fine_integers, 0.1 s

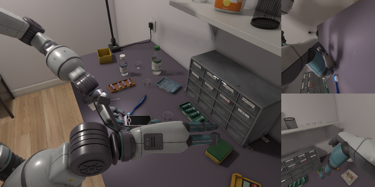R 610 -223 300, 70 41 -59, 68 -63 38, 119, tips 21 -14 152, 30 130 154, 6 130 155. L 505 91 24, 77 -17 -62, 21 98 0, 36, tips 22 -20 153, 23 -97 155, 9 -56 78. Camera 412 -498 703, 21 73 -65, 95 -31 -3
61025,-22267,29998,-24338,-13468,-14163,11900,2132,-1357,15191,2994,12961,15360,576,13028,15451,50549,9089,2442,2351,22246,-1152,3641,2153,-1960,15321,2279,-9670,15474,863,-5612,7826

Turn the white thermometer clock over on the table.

60995,-22293,29932,-24332,-13467,-14147,11900,2124,-1353,15192,2996,12954,15362,572,13022,15453,50487,9089,2365,2371,22285,-1164,2122,2476,-5772,14408,2747,-5851,14457,866,-5615,7815
